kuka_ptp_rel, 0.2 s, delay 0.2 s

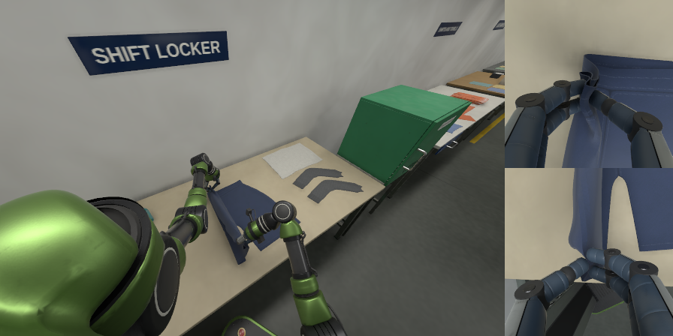R joints -40 18 98 62 -106 92, 374 210 989, -7 38 -92, 82 -50 -27, 0, tips 0 -9 143, 12 6 145, -12 7 144. L joints 36 38 56 25 -82 111, 597 573 887, -16 15 -98, 83 -51 -21, 0, tips 0 7 142, 12 -9 145, -12 -9 145. Torso joints 662. Base. Head 27 42. Camera 108 41 1675, 66 34 -67, 45 -89 0

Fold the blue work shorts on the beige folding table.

R: PTP_REL {A1 -0.06, A2 0.00, A3 0.02, A4 -0.04, A5 0.03, A6 0.03}
SET_base({forward 43.3, left -37.2, turn_left 2.89})
